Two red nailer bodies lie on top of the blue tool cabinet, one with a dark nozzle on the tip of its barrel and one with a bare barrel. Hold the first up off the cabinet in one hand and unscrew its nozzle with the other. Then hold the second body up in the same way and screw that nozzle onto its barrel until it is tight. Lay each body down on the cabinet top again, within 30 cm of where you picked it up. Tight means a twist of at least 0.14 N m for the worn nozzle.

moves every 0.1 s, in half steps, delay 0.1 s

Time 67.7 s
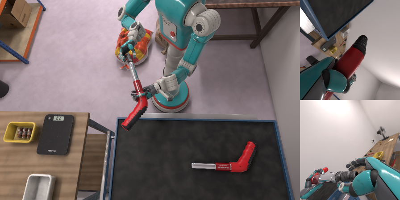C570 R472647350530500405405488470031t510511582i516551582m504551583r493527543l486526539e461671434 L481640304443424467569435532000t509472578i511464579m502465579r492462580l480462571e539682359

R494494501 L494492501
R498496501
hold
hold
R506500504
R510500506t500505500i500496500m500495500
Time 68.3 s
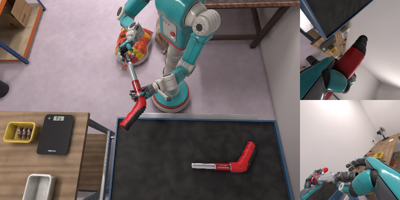C570 R470646350530500405405488470031t510511582i516551582m504551583r493527543l486526539e461670434 L480640304443424467569435532000t509472578i511464579m502465579r492462580l480462571e537682359

R509500504
Rt500505500i500496500m500495500
Rt500505500i500496500m500495500
Rt500504500i500496500m500495500
Rt500505500i500496500m499500500
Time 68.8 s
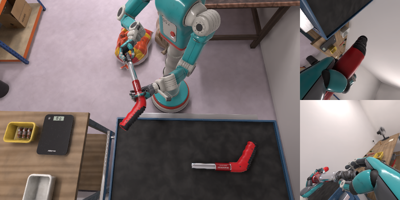C570 R472647350530500405405488470020t510516582i516546582m504545583r493527543l486526539e461671434 L480640304443424467569435532000t509472578i511464579m502465579r492462580l480462571e537682359

Rt500499500i500496501m500501500
Ri500496500
Rt500499500i500494500
Ri499493500
Rt500503499i499498499m500498499
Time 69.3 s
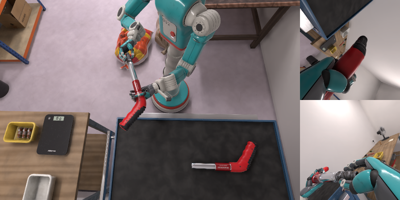C570 R472647350530500405405488470017t510517582i516540583m504546583r493527543l486526539e461671434 L480640304443424467569435532000t509472578i511464579m502465579r492462580l480462571e537682359

Rt500509498i499497498m500496499
R501498502497500508500t501511497i499497497m500495498r500500498l500500498
R501498502486500543500i499495498
R502498504474500578500m500495498
R504500503477500574500t499508497r500500498l500500498
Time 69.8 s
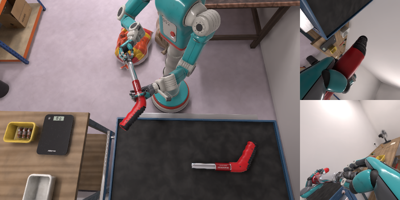C570 R471646350530500405408475471013t511519582i516539582m504544582r494527542l486526537e462671435 L480640304443424467569435532000t509472578i511464579m502465579r492462580l480462571e537682359

R504502503484500553500t499510497i499494498m500494498
R502498504487500540500t499511497r500500498e523520502
R502498504486498538500t499509498i499495499m499496499r500500498l500500499
R502498504487500538500i499496499
R500500500488502544500m500495498l500501499e502500495
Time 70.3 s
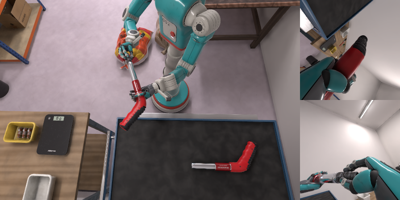C570 R472646350531499405433429479012t510519582i516538583m504544582r494527539l486526535e468676437 L480640304443424467569435532000t509472578i511464579m502465579r492462580l480462571e537682359

R500500500484502557500r500501499
R504498503478500572500
R503498505472498583500
R504498503468498597500t500511497i499495498m500494498r500501499
R504498503466498606500t500513496l500500499
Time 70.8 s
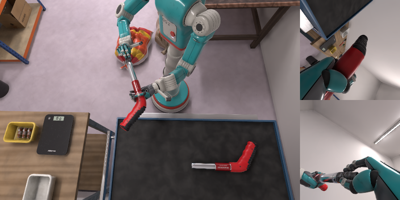C570 R471647350530500404481402494012t510519582i516538583m504544582r494528538l486527534e458667436 L480640304444424467569435532000t509472578i511464579m502465579r492462580l480461571e537682359

R504498503467500608500i499494498
R504498503466500606500i499495498
R504498503466500606500
R504498503466500606500
R503498501466500606500
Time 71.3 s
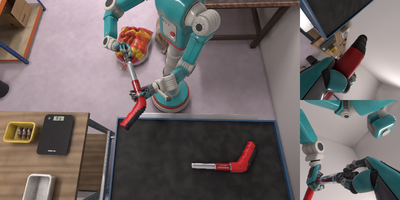C570 R472647350530500405569431522012t510519582i516538583m505544582r494528537l486527533e449653431 L480640304444424467569435532000t509472578i511464579m502465579r492462580l480462571e537682359

R503498501467500608500
R503498501467500608500m499493497e485440496
R504498503466498606500
R504498503466498606500
R503498501466500606500
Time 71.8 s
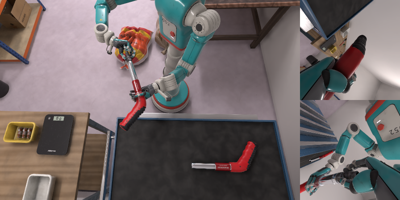C570 R472647350530500405592527529012t510519582i516538583m504543582r494528537l486527533e445639430 L480640304443424467569435532000t510472578i511464579m502465579r492462580l480462571e537682359

R501498502466500606500 L502498499
R501498502467500604500
R504498503468500601500
R504498503469500598500
R504500503471498595500
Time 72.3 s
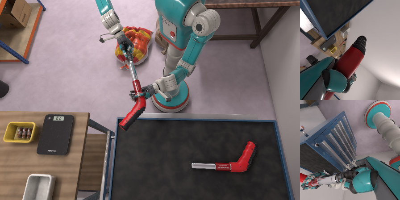C570 R471647350530500405528596509012t510519582i516538583m504544582r494528537l486527533e445625433 L480640303443424467569435531000t510471578i511464579m502465579r492462580l480462571e537682359

R504500503472500588500t499509497i499496499m500494498
R504498503480502555500t500503499i500499499m500498499
R503498501492502520500t500499500i500501500m500501500
Rt500497500i500503500m500503500
R502500504500500500500t500495500i500504500m500504500
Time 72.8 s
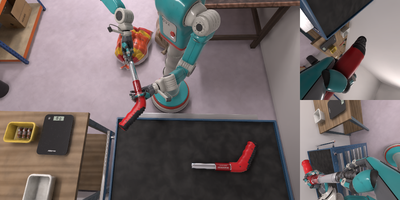C570 R471647350530500405469595490015t511519582i516540583m504546583r494528537l486527533e445622431 L480640303443424467569435531000t509471578i511464579m502465579r492462580l480462571e537682359

Rt499492500i500512499m500508499r500498502l500500501
Rt499494500i500512499m500506500r500498503l500499503
Ri499508499m500503500r500500503
R503500501502500495500t500499500i499501500m500498500r500500503l501499504
R503502501513500464500i499498501r500500504
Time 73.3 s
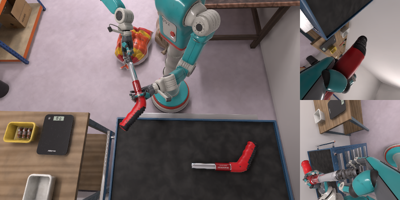C570 R471647350530500405469595490032t510511582i516553582m504553583r494527540l485526536e445622432 L480640303443424467569435532000t509471578i511464579m502465579r492462580l480462571e537682359

R503500501524500432500l500500503
R501498502529502410500l500500501
R501496502530502400500
R504498503532500394500
R506498504533500392500
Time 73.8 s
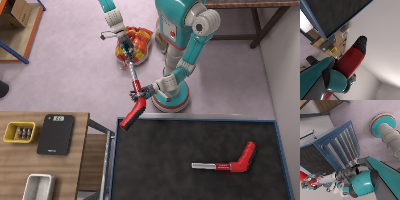C570 R471647350530501405538592512030t510511582i515551583m504551582r494527544l486526539e445627432 L480640303443424467569435532000t509471578i511464579m502465579r492462580l480462571e537682359

R505498502533500392500
R504498503533500392500
R504498503533500392500
R504498503533498392500
R504498503534498394500
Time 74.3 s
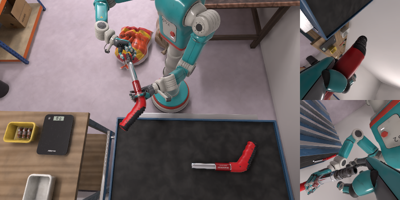C570 R471647350530500405593523529030t510511582i515551583m504551582r494527544l486526539e445639430 L480640303443424467569435532000t509471578i511464579m502465579r492462580l480462571e537682359

R504498503534500394500
R504498503534500394500
R504498503534500394500
R503498501534500394500
R503498501534500394500
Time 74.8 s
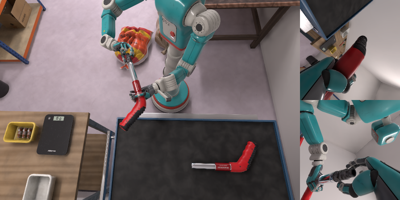C570 R472647350530500405567428521030t510511582i515551583m504551582r494527544l486526539e449653431 L480640303443424467569435532000t509471578i511464579m502465579r492462580l480462571e537682359

R503500501534500394500e529548517
R504500503534500394500
R502498504531500402500
R501498502527502415500e548554512
R502500499524502423500
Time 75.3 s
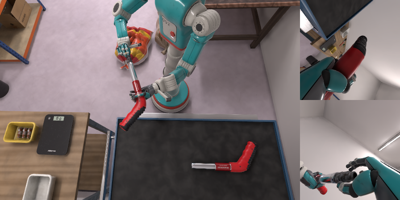C570 R472647350531500405478403493030t510511582i515551583m504551582r494527544l486526539e458667436 L480640303443424467569435532000t509471578i511464579m502465579r492462580l480462571e537682359

R503498501521500431500e554546500
R504496504517498440500e509508500
R502498504516500447500
R498500501519500448500
R498498501521500431500
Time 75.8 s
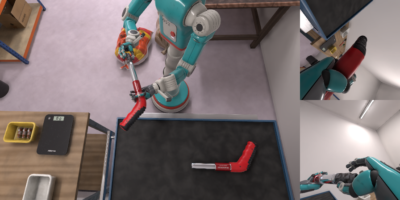C570 R472646350530499405428435477030t510511582i515551583m504551582r494527544l486526539e465674437 L480640303443424467569435532000t509471578i511464579m502465579r492462580l480462571e537682359

R501500502527500411500
R505502502525500429500
R505502502513498467500
R502500504503500492500
hold
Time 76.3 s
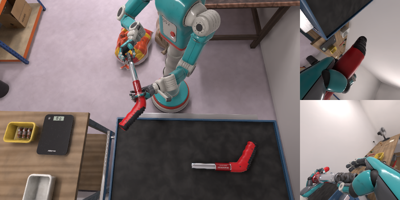C570 R472647350531500405406487470030t510511582i515551583m504551582r494527544l486526539e461671434 L480640303443424467569435532000t509471578i511464579m502465579r492462580l480462571e537682359

R501498502
hold
R504502503
R504504503t500502500i500497499m500498500
R504504503t500505500i500494499m500496500 L502496504
Ri500495500m500496500
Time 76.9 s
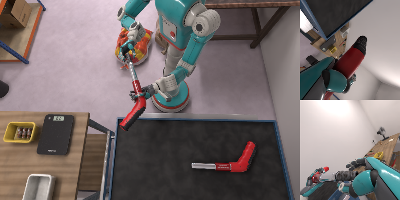C570 R472647350530500405405488470029t510511582i515550583m504550582r494527544l486526539e461671434 L480640303443424467569435532000t509471578i511464579m502465579r492462580l480462571e537682359

Rt500504500i500496500m500496500
Rt500504500i500496500m500496500
Rt500504500i500496500m500496500
Rt500504500i500496500
Rt500501500i500501500m501500500
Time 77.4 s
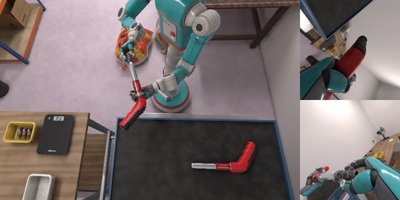C570 R472647350530500405405488470017t510517582i515543583m504545583r494527544l486526539e462671434 L480640303443424467569435532000t509471578i511464579m502465579r492462580l480462571e537682359

Rt500507498i500498499m500497499
Rt501512496i499495498m500495498r500500498l500500499
Rt501514495i499493498m500492497l500500498
R501498502490500530500t501513496
R501496502476500572500i499492498r500500498l501500498
R504498503474500582500
R504500504479500566500r500500498l500500498
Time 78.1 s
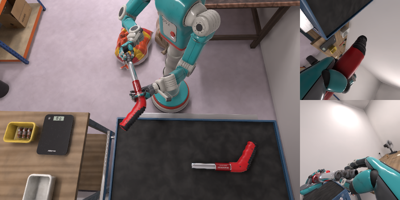C570 R472647350530500405418449474015t510519582i516543583m504543582r494527541l486526536e463673437 L480639303444424467569435532000t509471578i511464579m502465579r492462580l480462571e537682359

R504500503483500551500e530524503
R503498501485500546500
R501500502486500547500i499493498r500500498l500501499e515510495
R500500500484502562500
R501498502476500577500
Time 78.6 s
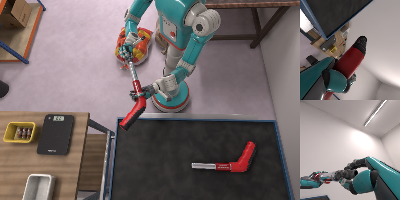C570 R472648350529501404451414484015t511518582i516542583m504543582r494527538l486527534e466675437 L480639303444424467569435532000t509471578i511464579m502465579r492462580l480462571e537682359

R502496504471498590500
R504498504468498601500
R506498504466498606500 L503496501
R505498502466498606500
R504498503466500606500
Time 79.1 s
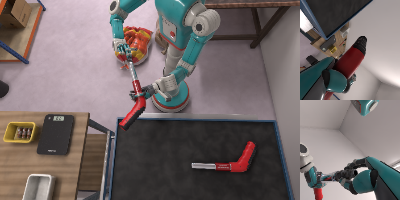C570 R472647350530500405528405509015t511518582i516542583m504543582r494527538l486527534e454661434 L480639303443424467569435532000t509471578i511464579m502465579r492462580l480462571e537682359

R502498504464500607500
R502498504465500609500
R504498503467500608500e479442488
R504498503466500606500
R503498501466500606500
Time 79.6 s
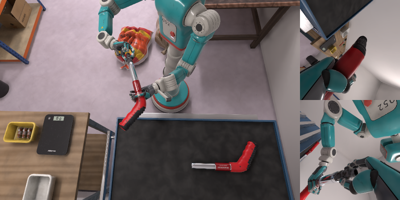C570 R472647350530500405594486530015t511518582i516543583m504543582r494527538l486527534e446645430 L480639303443424467569435532000t509471578i511464579m502465579r492462580l480462571e537682359

R501500502466500606500
R502498504466500606500
R504498503466500606500
R504498503466500606500 L503498501
R501498502469500603500e502438504
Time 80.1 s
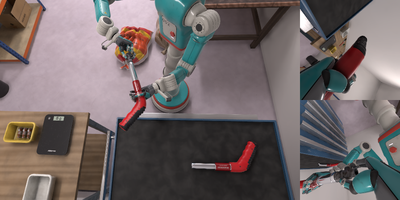C570 R472647350530500405568571521015t511519582i516543583m504543582r494527538l486527534e444634432 L480639303443424467569435532000t509471578i511464579m502465579r492462580l480462571e537682359

R503498501471500599500
R504500503471500595500
R504500503470498593500
R504500503470498589500t500511497i499493498m499495498
R501498502479500560500t500505499i500497499m500498499
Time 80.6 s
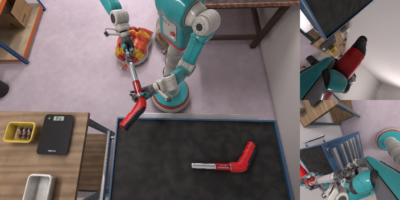C570 R472648350531501405487599497015t511519582i516543583m504543582r494527538l486527534e446620432 L480640303444424467569435532000t509471578i511464579m502465579r492462580l480462571e538681359

R501496502t500499500i500501500m500501500
R501496502498500505500t500497500i500503500m501503500
Rt500495500i500504500m500505500
Rt499494500i500507500m500507500r500500502l500499501
Ri500505500m500505500l500498502
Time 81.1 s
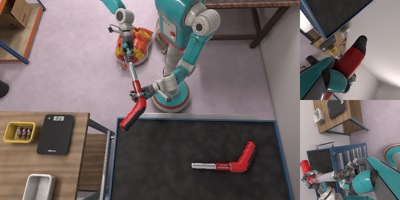C570 R472647350531500405469595490023t511515582i516547583m504548583r494527538l486527534e445621431 L480640303443424467569435532000t509471578i511464579m502465579r492462580l480462571e538681359

Rm500502500l500499503
R503500501501500497500r500500503l500500503
R504502503511500472500
R504502503521500438500r500500503
R501498502526502418500l500500501
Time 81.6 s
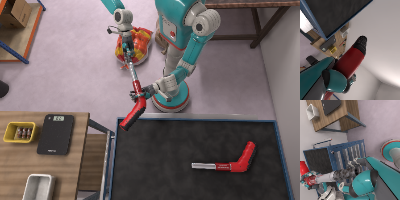C570 R472648351531501405483598496030t510511582i516551583m504551583r494527542l486526538e445621432 L480640303443424467569435532000t509471578i511464579m502465579r492462580l480462571e538681359

R500496500527502411500
R503498501528500408500
R505498502530500403500
R506498504533500396500
R504498504534500394500
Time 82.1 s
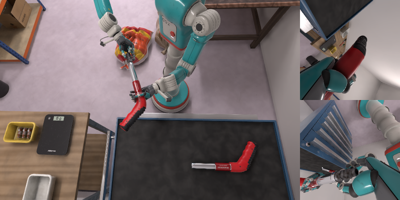C570 R472648350530500405562576519030t510511582i516551583m504551583r494527543l486526539e445628432 L480640303443424467569435532000t509471578i511464579m502465579r492462580l480462571e538681359

R504498503533500392500
R504498503533500392500
R504498503534500394500
R504498503534498394500
R504498503534500394500
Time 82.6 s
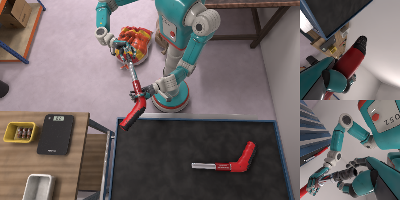C570 R472647350530501405594484530030t510511582i516551583m504551583r494527543l486526539e446643430 L480640303443424467569435532000t509471578i511464579m502465579r492462580l480462571e538681359

R503498501534500394500
R503498501532500394500
R504498503532500394500
R504500503534502394500e523546515
R503500501534500394500
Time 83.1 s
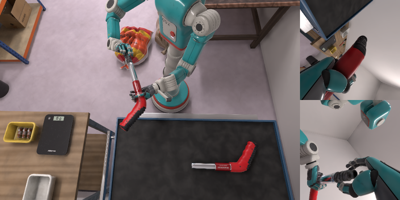C570 R472647350530500405536407511030t510511582i516551583m504551583r494527543l486526539e451657432 L480640303443424467569435532000t509471578i511464579m502465579r492462580l480462571e538681359

R501498502532500394500
R501498502531500402500
R503500501529502410500
R503498501525502420500e567560504
R503496505521498429500e530524501
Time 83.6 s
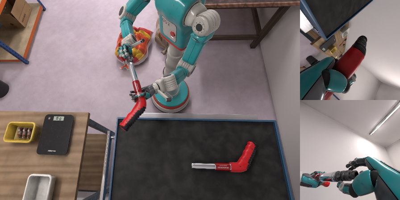C570 R472647350529500404450415485030t510511582i516551583m504551583r494527543l486526539e463672437 L480640303443424467569435532000t509471578i511464579m502465579r492462580l480462571e537682359

R504496503520498437500e483488497
R500500500521500436500
R498502501527500420500
R501502502529500410500
R504502503521500440500
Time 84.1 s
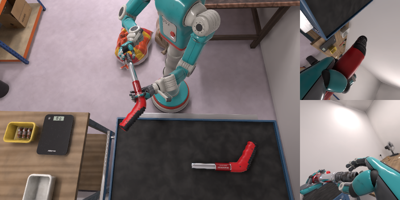C570 R472647350530499405409468472030t510511582i516551583m504551583r494527543l486526539e463672436 L480640303443424467569435532000t509471578i511464579m502465579r492462580l480462571e537682359

R505502502511498477500
hold
R501500502500500500500
R499498503
R496494500 L503498501503498501500
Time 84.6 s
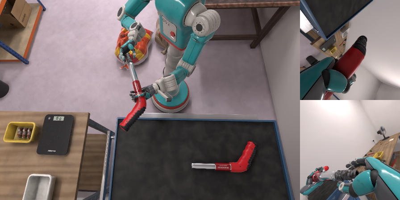C570 R472647350531500405406488470030t510511582i516551583m504551583r494527543l486526539e461671434 L480640303443424467569435532000t509471578i511464579m502465579r492462580l480462571e537682359

R490492498 L505500502505496502500
R493494499 L504500503505494502500
L504500503505494502500
hold
R502498504
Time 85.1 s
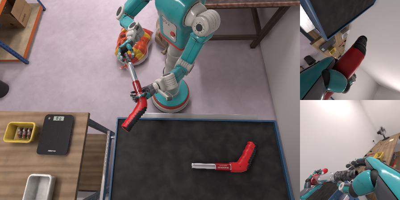C570 R470647350531500405406488470030t510511582i516551583m504551583r494527543l486526539e460670434 L481640303446425462568434532000t509471578i511464579m502465579r492462580l480462571e536682361

hold
hold
R505498502
R508498503t500505500i500494500m500495500
hold
Ri500494500m500495500
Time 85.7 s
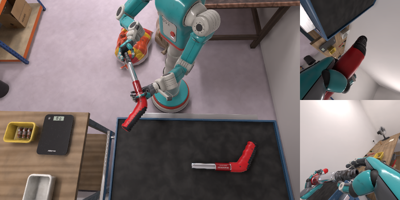C570 R471646350531500405406488470028t510512582i516550583m504550583r494527543l486526539e460670433 L481640303446425462568434532000t509471578i511464579m502465579r492462580l480462571e536682361

Rt500504500i500494500m500495500
Ri500494500m500495500
Rt500504500i500494500m500495500
Rt500499500i499493500m500500499
Rt500505499i499497499m500498499
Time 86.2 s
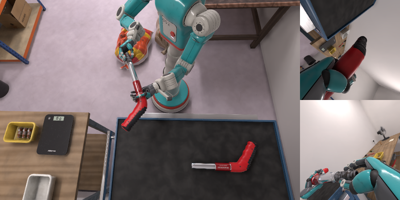C570 R471646350530500405406488470015t510517582i516541583m504543583r494527543l486526539e460670433 L481640303446425462568434532000t509471578i511464579m502465579r492462580l480462571e536682361

Rt501511497i499496498m500495498r500500499l500500499
Rt501512497r500500498l501500498
R502500504496500506500t501511497i499495498m500494498
R502498504485500541500m499493498r500500498
R501498502474500578500l500500498
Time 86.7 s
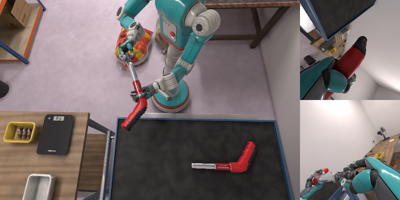C570 R471646350530500405406486470013t510519582i516539583m505543583r494527542l486526537e460670434 L481640303446425462568434532000t509471578i511464579m502465579r492462580l480462571e536682361

R502500504476500577500t500511497i499494498r499500498
R504502503483500555500t499512496m500493497
R504500503487500540500r500500498l500501499
R504498503487500538500t499513496e528522497
R502496504486500538500t498513496l500501499
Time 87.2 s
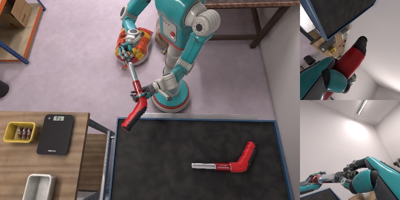C570 R471646350531500405431431478012t512519582i516539583m503542583r493527539l486526535e466675437 L481640303446425462568434532000t509471578i511464579m502465579r492462580l480462571e536682361

R501498502487502545500r500501499
R500500500484502557500m500492497
R501498502479500566500i498494498l500501499
R502498504474498578500t498514496r500501499
R504498503470498593500t498514495 L501496502
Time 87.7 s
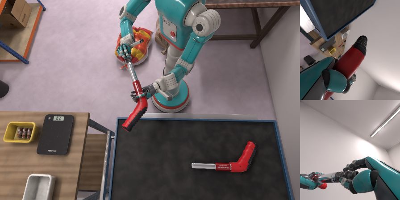C570 R471646350530500405466407489012t511519582i516539583m503542583r494528538l486527534e461671436 L481640303446425462568434533000t509471578i511464579m502465579r492462580l480462571e536682361

R504498503467500604500
R504498503466500606500
R504498503467500608500
R504498503467500608500
R504498503466498606500
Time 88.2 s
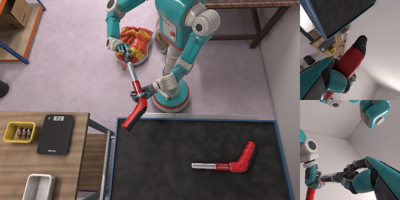C570 R471646350530500405561423519012t510519582i515539583m503542583r494528537l486528533e449654431 L481640303446425462568434532000t509471578i511464579m502465579r492462580l480462571e535682361

R504498503466498606500 L503498501
R503498501466500606500
R503498501464500607500e486442498
R504498503464500607500
R502498504466500606500
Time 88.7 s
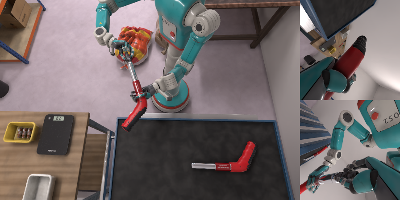C570 R471646350531500405595504530012t510519582i515539583m503542583r494528537l486528533e446643429 L481640303446425462568434532000t509471578i511464579m502465579r492462580l480462571e536682361

R501498502466500606500
R503498501466500606500t498513495m501491496
R504498503468500606500
R504498503468502601500
R503500501469500598500
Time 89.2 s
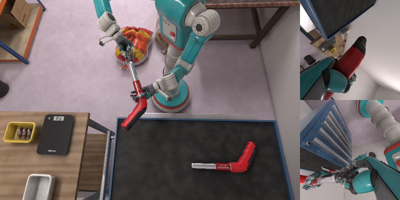C570 R471646350531501405546587515012t510519582i515539583m504542583r494528537l486528533e444628432 L481640303446425462568434532000t509471578i511464579m502465579r492462580l480462571e536682361

R504500503469498598500
R504498503470500591500t499511497i500497499m499493497
R503498501479502557500t500504499i500499499m500498499
Rt500499500i500501500m500501500
Rt500497500i500503500m501503500
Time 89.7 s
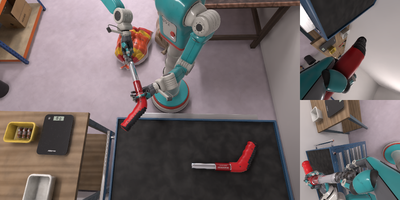C570 R471646350530500405471595491013t509518582i516539583m504543583r494528537l486528533e445622432 L481640303446425462568434532000t509471578i511464579m502465579r492462580l480462571e536682361

Rt500495500i500505500m500505500
Rt500491500i499512499m500508499r500500502l500499502
Rt500495500i500512499m500505499r500499503
Ri500507500r500499505l500499504 L503496501500498500500
R504498503502500495500i500501500l500499502
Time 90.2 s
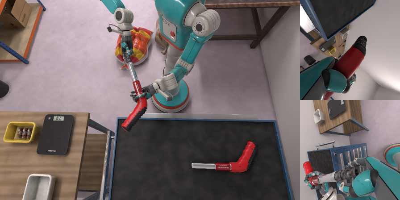C570 R471646350530500405469595490030t510511582i515550582m504551582r494528539l486527535e445622432 L481640303446425462568434532000t509471578i511464579m502465579r492462580l480462571e536682361

R502500504513498464500r500499503l500499503
R501500502525500429500
R501498502529502410500
R503496501528502403500i500499501
R503498501530500400500 L501498502
